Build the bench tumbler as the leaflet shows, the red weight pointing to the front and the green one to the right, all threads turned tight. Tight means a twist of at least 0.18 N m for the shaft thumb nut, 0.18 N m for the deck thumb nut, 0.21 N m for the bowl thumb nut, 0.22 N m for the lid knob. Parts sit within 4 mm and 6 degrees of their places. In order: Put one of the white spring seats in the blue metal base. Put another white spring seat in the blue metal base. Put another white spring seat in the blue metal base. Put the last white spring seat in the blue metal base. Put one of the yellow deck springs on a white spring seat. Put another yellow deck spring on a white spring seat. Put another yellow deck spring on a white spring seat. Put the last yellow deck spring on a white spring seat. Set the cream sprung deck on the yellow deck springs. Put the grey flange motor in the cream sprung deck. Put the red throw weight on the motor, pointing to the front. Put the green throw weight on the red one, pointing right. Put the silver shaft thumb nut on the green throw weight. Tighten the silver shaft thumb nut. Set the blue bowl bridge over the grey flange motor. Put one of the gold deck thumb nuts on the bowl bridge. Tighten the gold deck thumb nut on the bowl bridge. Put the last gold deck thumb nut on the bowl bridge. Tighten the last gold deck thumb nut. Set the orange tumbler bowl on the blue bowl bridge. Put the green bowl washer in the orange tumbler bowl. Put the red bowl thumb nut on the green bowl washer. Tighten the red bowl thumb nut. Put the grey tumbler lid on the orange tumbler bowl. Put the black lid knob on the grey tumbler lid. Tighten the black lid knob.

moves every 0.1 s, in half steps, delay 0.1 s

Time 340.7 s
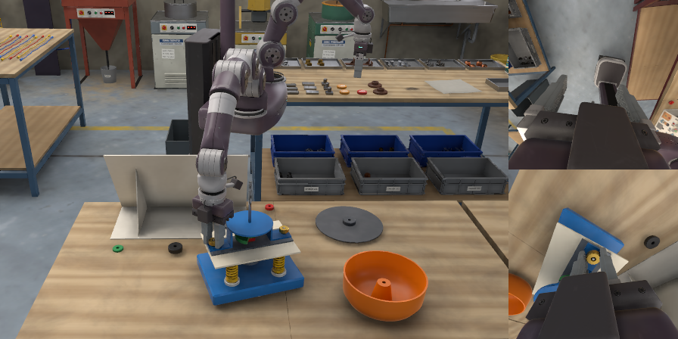C526 R478692532499600500417500556026e487599590 L609644764501600500478500402094e551549759

R499498503500522500500
hold
hold
R498496501500502500512
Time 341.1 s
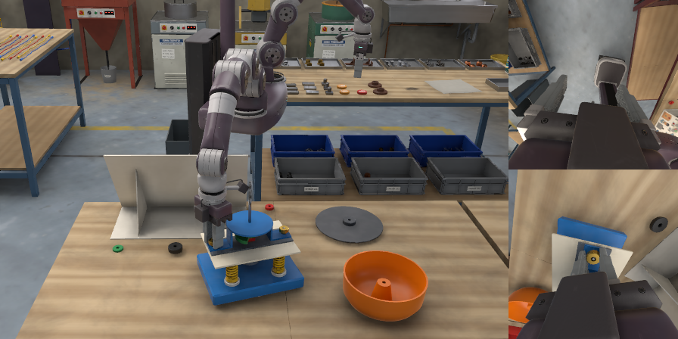C526 R478692532499600500431500573025e487599590 L609644764501600500478500402094e551549759

hold
hold
hold
R501494502
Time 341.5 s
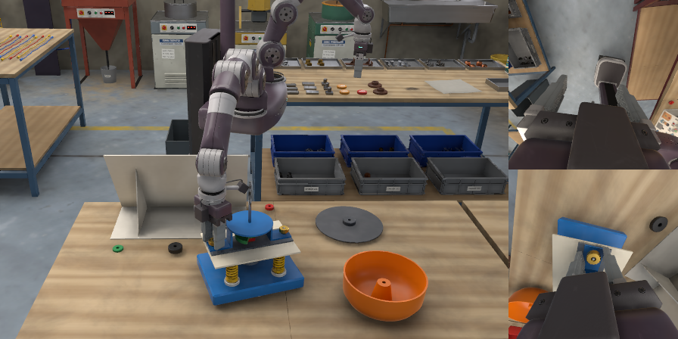C526 R478691531499600500432500573037e487599590 L609644764501600500478500402094e551549759

R501472502
R501444502497500499500
R508420502493494500500
R521406503488486500495
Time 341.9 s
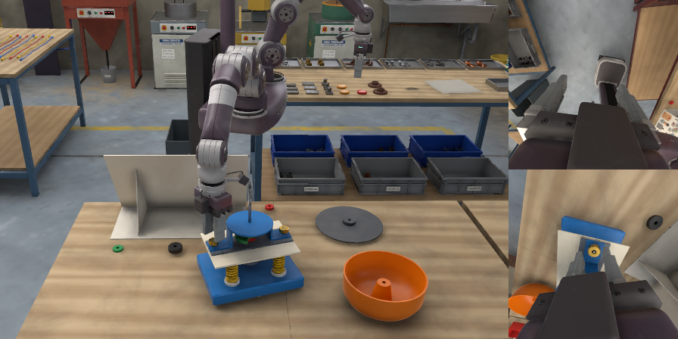C526 R478683531499600498431501573037e488594592 L609644764501600500478500402094e551549759

R540408500478474502500
R557414497464464504500
R567416498458462505500
R570414498457460506500
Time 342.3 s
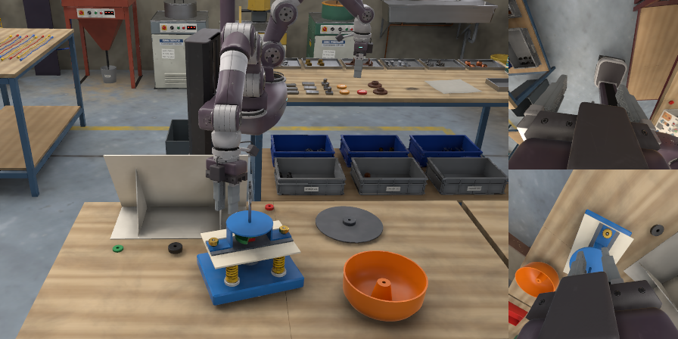C526 R488664531500597477417513554032e493576602 L609644764501600500478500402094e551549759

R569418501468458506500
R571428504483458506500
R574456505493456507500
R577488506498456508500
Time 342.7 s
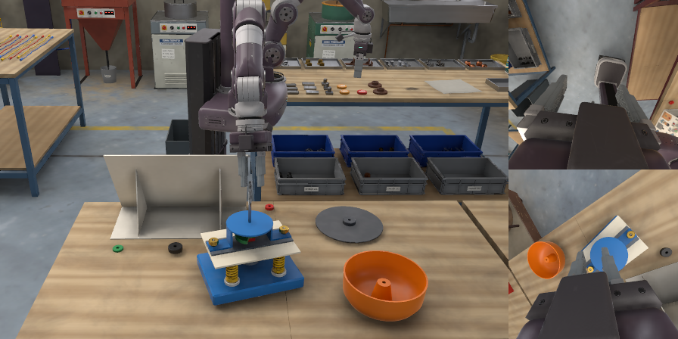C526 R505647531506590458404516522032e499563616 L609644764501600500478500402094e551549759

R584518509505452508500
R588542513510448508500
R591552516515446509500
R592554518520446509500
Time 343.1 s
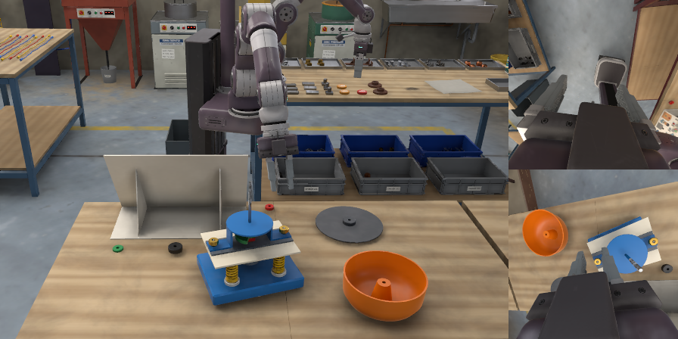C526 R524653533513593466402509485032e506565614 L609644764501600500478500402094e551549759

R591552516520446509500
R589552517516446506500
R589552517509448504500
R588552515503448501500
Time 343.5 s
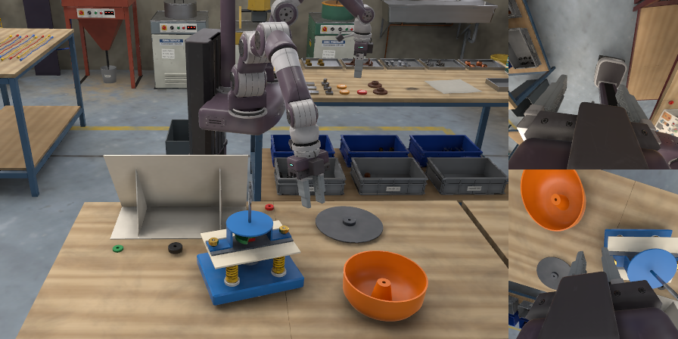C526 R544665536517597485415506447032e515576605 L609644764501600500478500402094e551549759

R588552513494446499500
R589550510489448498500
R589550510489448498500
R590552511488448496500
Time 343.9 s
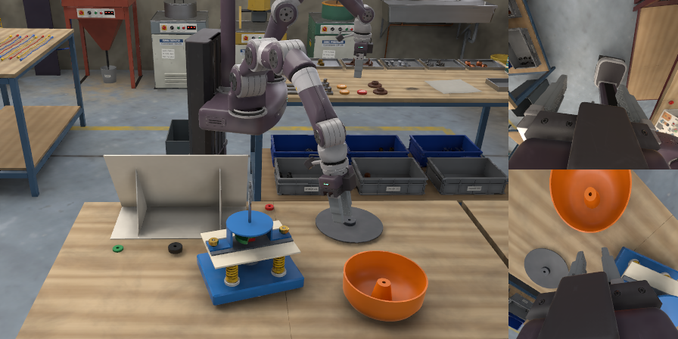C526 R565676538521597489443503418032e526587601 L609644764501600500478500402094e551549759

R590552511487448494500
R586550509486450497500
R571546507488458496500
R552542507491470496500
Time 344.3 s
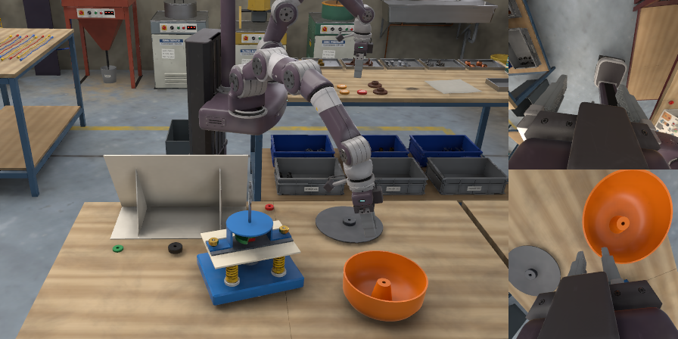C526 R584688540527596490479496402032e536600599 L609644764501600500478500402094e551549759

R529532505493482497500
R511520502
R502512503499498498500
R501506502
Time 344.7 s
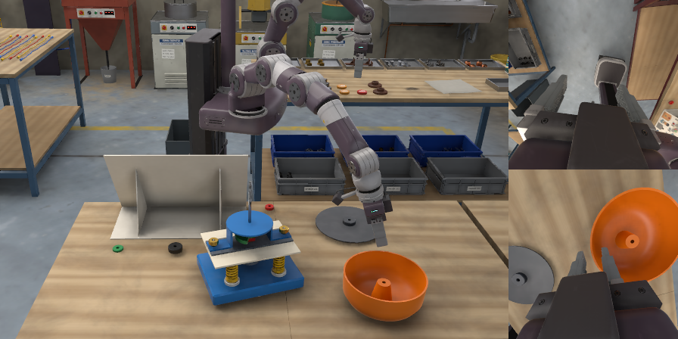C526 R590695541529595490490492401032e540608599 L609644764501600500478500402094e551549759

hold
hold
hold
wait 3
R497496502
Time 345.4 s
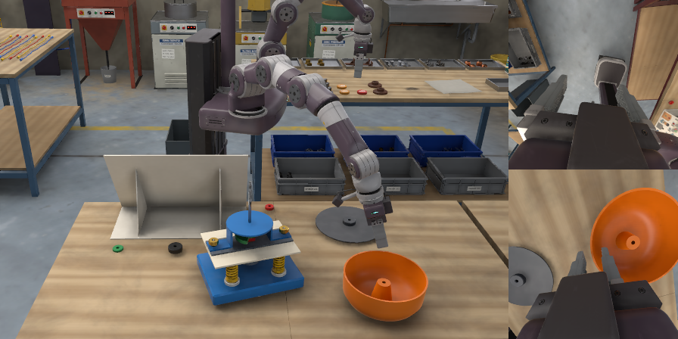C526 R591695541530595490490492401032e540610599 L609644764501600500478500402094e551549759

hold
hold
hold
R498524501500498500500
R498548501
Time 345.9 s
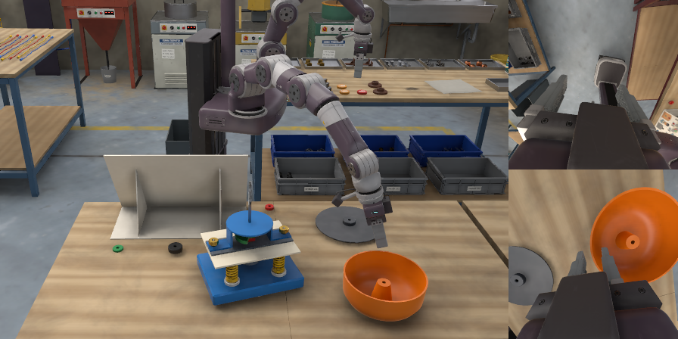C526 R590695541530595490490492401032e540609599 L609644764501600500478500402094e551549759

R498556501
R499554503
R499542503
R499526503
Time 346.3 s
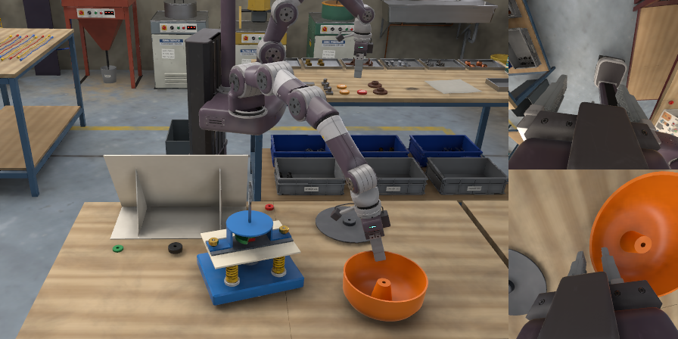C526 R590707541530595490491493401032e541620598 L609644764501600500478500402094e551549759

R497514502
R497508502
R499504503
hold
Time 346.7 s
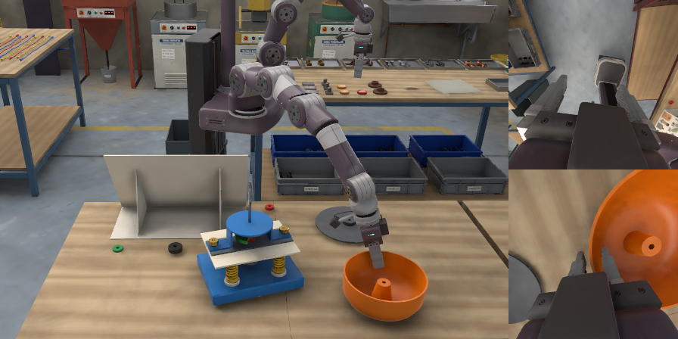C526 R590712541530595490491492401032e541624597 L609644764501600500478500402094e551549759

hold
R498496501
R498496501500500500468
hold
hold
